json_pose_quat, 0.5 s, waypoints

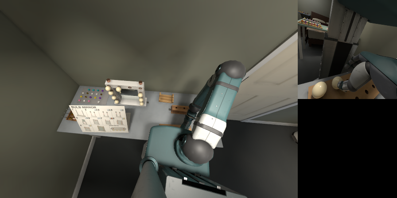R 192 -67 106, -33 -23 -91, -77 62 13, 46, tips 15 17 124, 21 77 125, 4 77 125. Base. Head 12 62. Camera 3 186 949, 46 10 -88, 22 -98 0
{"arm": {"position": [0.192, -0.067, 0.106], "rotation": [0.205, 0.432, -0.878, 0.028], "gripper": 0.046, "thumb": [0.015, 0.017, 0.124], "index": [0.021, 0.077, 0.125], "middle": [0.004, 0.077, 0.125]}, "base": [0.000, 0.000, 0.000], "head": [0.218, 1.082]}

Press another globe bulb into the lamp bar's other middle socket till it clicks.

{"arm": {"position": [0.182, -0.076, 0.103], "rotation": [0.207, 0.409, -0.889, -0.007], "middle": [0.004, 0.078, 0.125]}, "base": [0.000, 0.000, 0.001]}
